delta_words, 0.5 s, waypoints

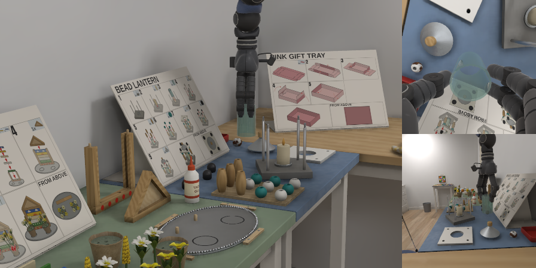R 130 381 1972, -1 100 0, -12 0 -99, 49, tips 0 -36 176, 15 36 178, -15 36 178. Base. Camera 538, 0 23 97, 100 2 0

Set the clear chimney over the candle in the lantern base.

R right 41 up 89 near 71 tipaway 0 close 15t500513497i500490498m500490498 B500500500
